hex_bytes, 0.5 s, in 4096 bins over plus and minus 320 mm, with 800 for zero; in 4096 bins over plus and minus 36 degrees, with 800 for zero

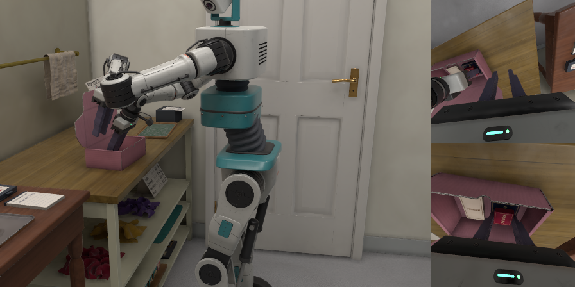R -412 532 1789, -45 89 11, -25 0 -97, 49. L -410 402 1616, -33 94 12, -40 -2 -92, 31. Base. Camera 577, 0 26 96, 100 -1 0

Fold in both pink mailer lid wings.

6F86DE5C37268FC50AC306D880B7CEA3B829DD3C2D800800800
